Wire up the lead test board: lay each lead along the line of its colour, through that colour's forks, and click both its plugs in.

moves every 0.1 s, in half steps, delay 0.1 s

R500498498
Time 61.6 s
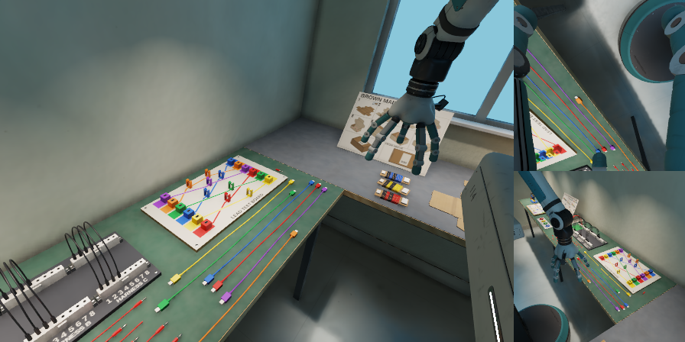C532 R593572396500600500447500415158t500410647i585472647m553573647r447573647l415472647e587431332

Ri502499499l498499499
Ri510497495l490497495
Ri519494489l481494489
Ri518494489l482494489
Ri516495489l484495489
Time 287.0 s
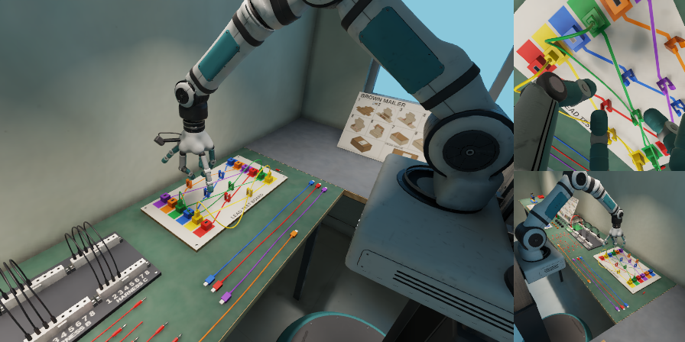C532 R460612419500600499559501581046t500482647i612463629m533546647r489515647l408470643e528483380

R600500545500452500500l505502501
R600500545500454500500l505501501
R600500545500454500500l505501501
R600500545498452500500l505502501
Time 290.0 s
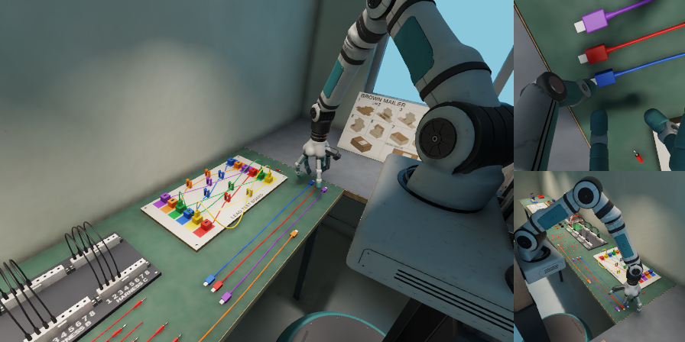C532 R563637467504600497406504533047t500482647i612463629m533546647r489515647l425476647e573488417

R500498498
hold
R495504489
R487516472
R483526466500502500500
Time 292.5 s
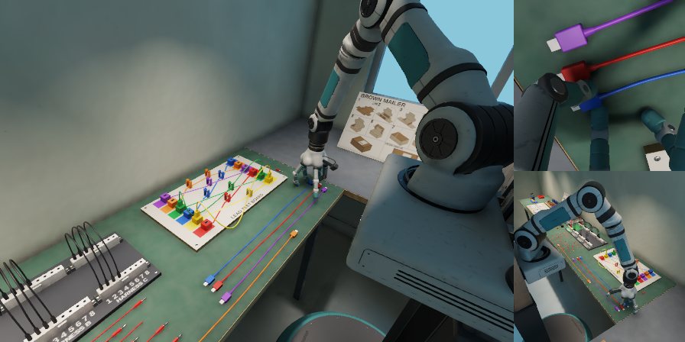C532 R561645463503600497406503534040t500483647i612463629m531545647r493510647l426476647e571492419

hold
hold
hold
hold
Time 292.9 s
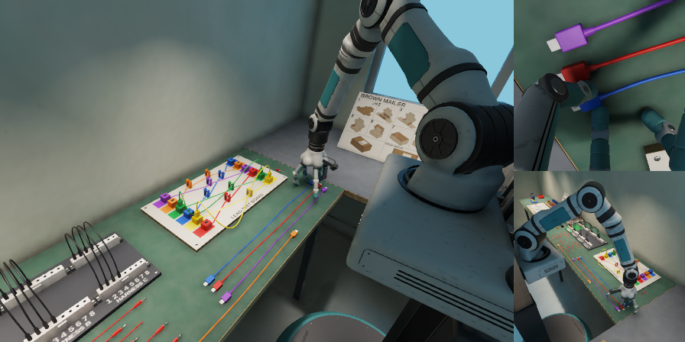C532 R561645463503600497406503534040t500483646i612463629m531545647r494510647l426476647e571492419

R502500500
R502498500
R502494500t500501500r499499499
R500488498r498499499
R500482498r497499499
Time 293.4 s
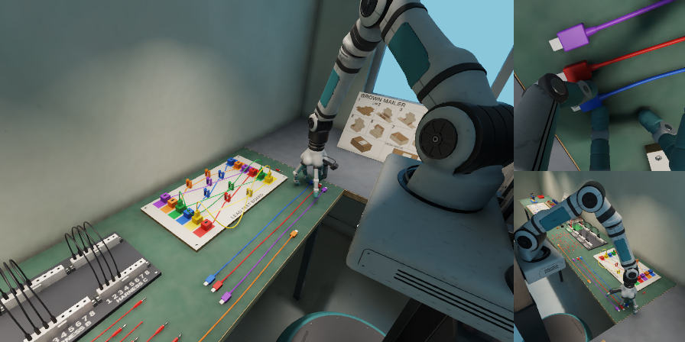C532 R562645463503600497406504534039t500483647i612463629m528544647r493511647l426476647e571492419

R500476498t500503500r498498498
R502468496r500497498
R500462498t500504499r503495498
R500460498
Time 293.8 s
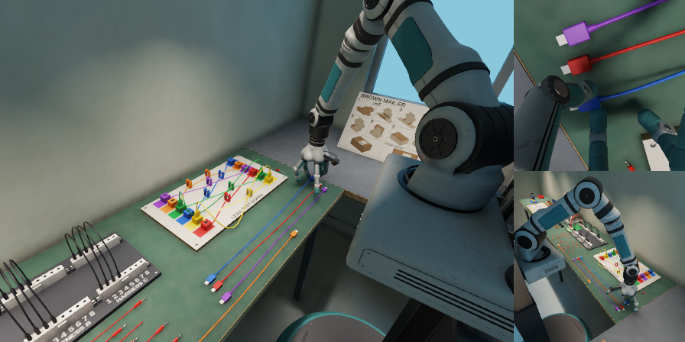C532 R562639463504600497406504534039t500484648i612463629m527543647r490511647l426476647e571489417

R500464498
R502478498
hold
hold
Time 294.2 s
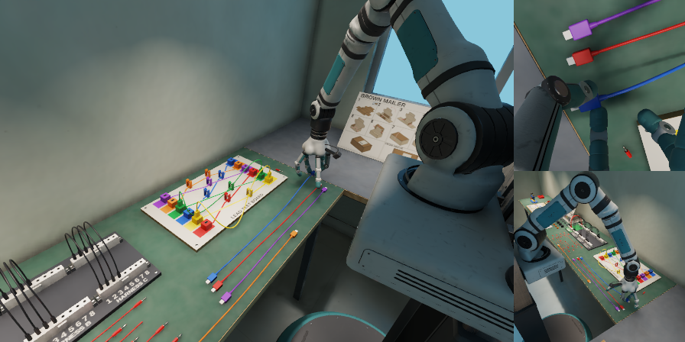C532 R561633463504600497406504534038t500484648i612463629m527543647r491511647l426476647e572484413

R500498498
R500494498
R500470500
R500442504
R497418508
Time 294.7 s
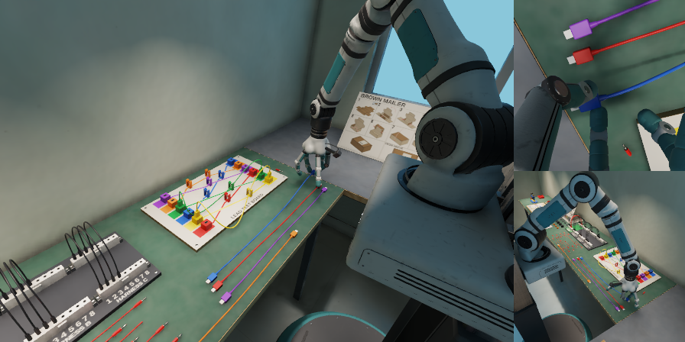C532 R561631464504600497406504534038t500484648i612463629m527543647r491511647l426476647e572482412

R491408513502498502500
R467418527
R442438538
R425456544
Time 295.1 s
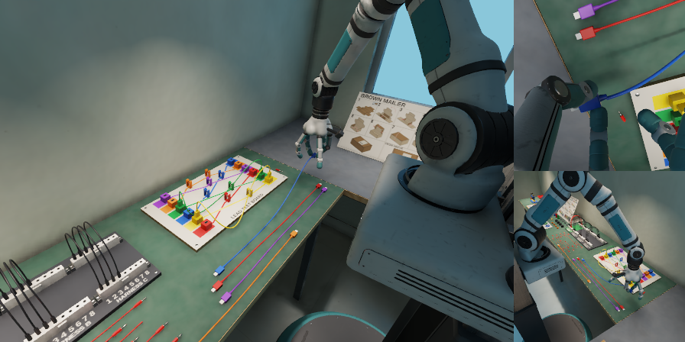C532 R558613467503600498406503533038t500484648i612463629m527543647r491511647l426476647e573474404

R417464546500498502500
R415470545
R415474545
R411486541502500502500
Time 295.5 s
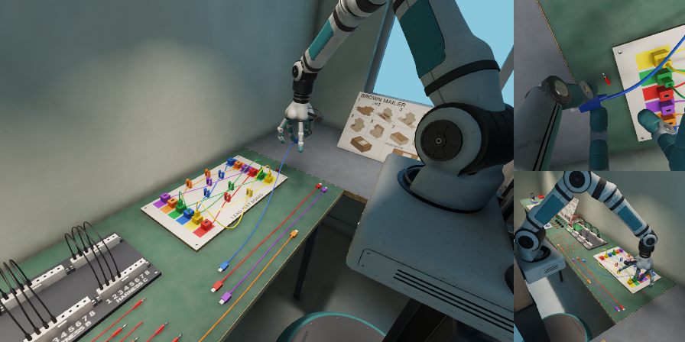C532 R540605478502600498406503533038t500484648i612463629m527543647r491511647l426476647e566477405

R408496537
R406502534502498502500
R406506532
R407514528
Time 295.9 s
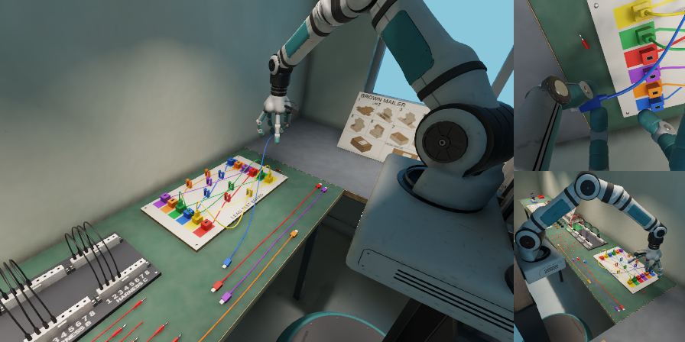C532 R520604487502600499405502532038t500484648i612463629m527543647r491511647l426476647e557486410

R407520524502500502500
R410530519502498502500
R410540513
R415548509502498502500
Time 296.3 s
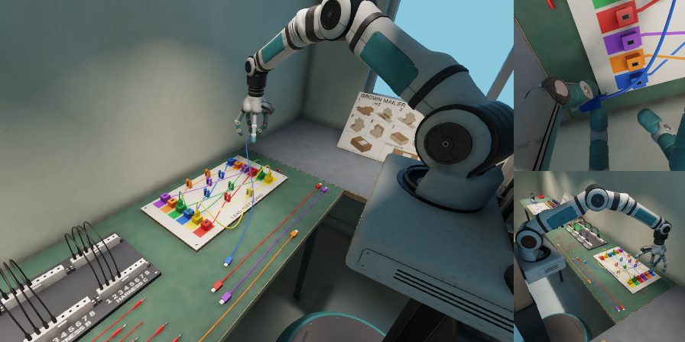C532 R499608493501600499405502531038t500484648i612463629m527543647r492511647l426476647e546502414

R425556508
R451572505502500502500
R480586502
R496576500
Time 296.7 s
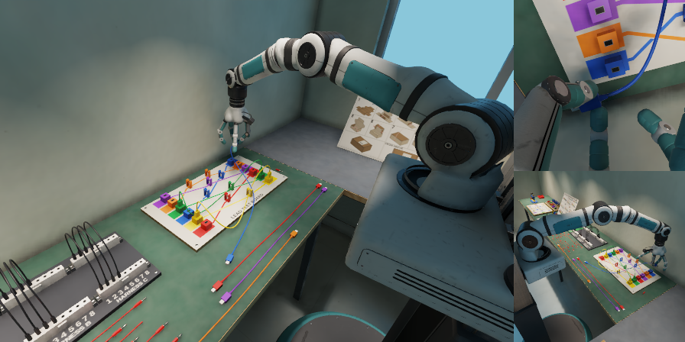C532 R483622495501600499405501531038t500484648i612463629m527543647r492511647l426476647e538523417

R500556500
R502528500502500502500
hold
R502496498
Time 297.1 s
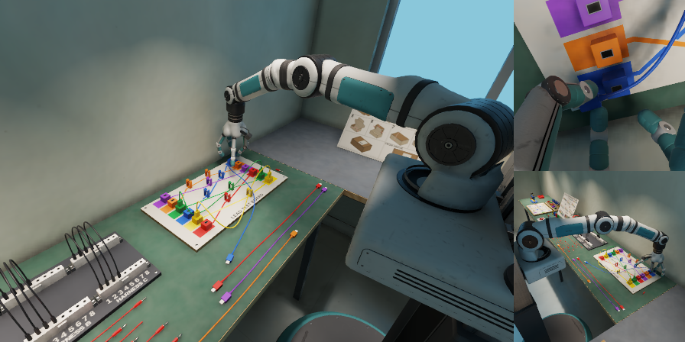C532 R482635495500600500405500531038t500484648i612463629m527543647r492511647l426476647e537533418

hold
R500500498t500500498i499501500r502498499
R500508498500504500500r503498499
R502518498500506500500t500500497r504496498
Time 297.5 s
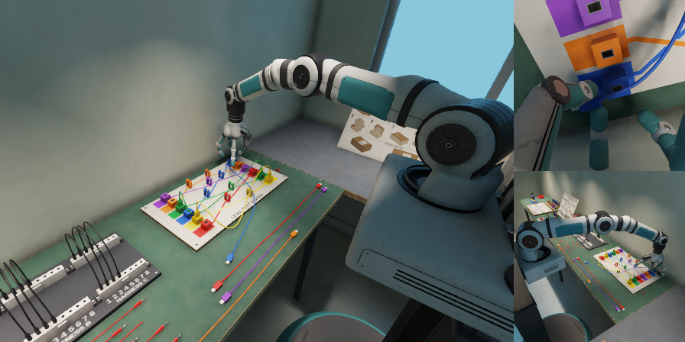C532 R482635495500600500405500531038t500484647i612463629m527543647r492511647l426476647e537533418

R502518498t500501497r504495497
R502512498t500503498r503494497
R502508498t500505499r501494497
R502508498
